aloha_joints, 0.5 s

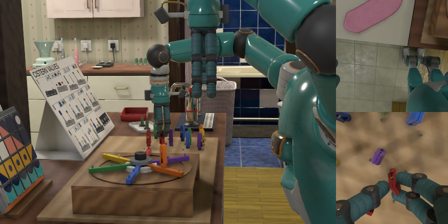R joints 119 98 -92 105 105 -85 -77, 472 -395 65, -1 -1 -100, -32 95 0, 4, tips 0 -11 145, 12 13 147, -12 7 147. L joints 169 94 -97 108 -48 116 -35, 345 296 324, 0 0 -100, 0 -100 0, 126, tips 0 75 145, 12 -74 147, -12 -74 147. Torso joints 393. Base. Camera 353 1223 466, 6 -98 -20, -100 -6 -2
[2.943, 1.641, -1.694, 1.887, -0.840, 2.022, -0.614, 1.00, 0.000, 0.075, 0.145, 0.012, -0.074, 0.147, -0.012, -0.074, 0.147, 2.071, 1.705, -1.606, 1.828, 1.826, -1.475, -1.352, 0.03, 0.000, -0.011, 0.145, 0.012, 0.013, 0.147, -0.012, 0.007, 0.147, 0.393, 0.000, 0.000, 0.000]

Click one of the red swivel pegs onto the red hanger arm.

[2.943, 1.640, -1.695, 1.887, -0.840, 2.022, -0.614, 1.00, 0.000, 0.075, 0.145, 0.012, -0.074, 0.147, -0.012, -0.074, 0.147, 2.116, 1.709, -1.556, 1.801, 1.856, -1.569, -1.358, 0.00, 0.000, 0.003, 0.139, 0.012, 0.000, 0.142, -0.012, -0.001, 0.143, 0.393, 0.000, 0.000, 0.000]
